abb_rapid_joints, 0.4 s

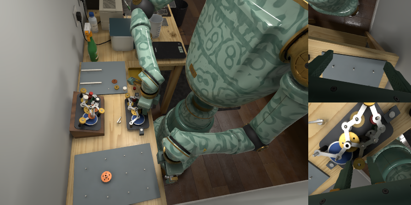R joints 61 7 -103 90 83 -89 -31, 318 27 75, 1 1 -100, -53 -85 -1, 31. L joints -7 7 2 118 61 -140 51, 298 278 92, 0 1 -100, 9 100 1, 110. Torso joints 462. Base. Camera 449 394 731, -22 -50 -84, -97 23 12
T_ROB_R: MoveAbsJ [60.8,6.8,-103.4,90.1,82.8,-88.6,-30.6], vmax, fine, tool0;
T_ROB_R: g_MoveTo 31.3;
T_ROB_L: MoveAbsJ [-6.6,7.2,1.8,118.4,61.4,-140.0,50.5], vmax, fine, tool0;
T_ROB_L: g_MoveTo 110.0;
Set_torso [461.8];
Set_base [0.0,0.0,0.0];

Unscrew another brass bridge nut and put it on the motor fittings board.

T_ROB_R: MoveAbsJ [58.5,7.2,-100.7,90.3,81.7,-91.4,26.1], vmax, fine, tool0;
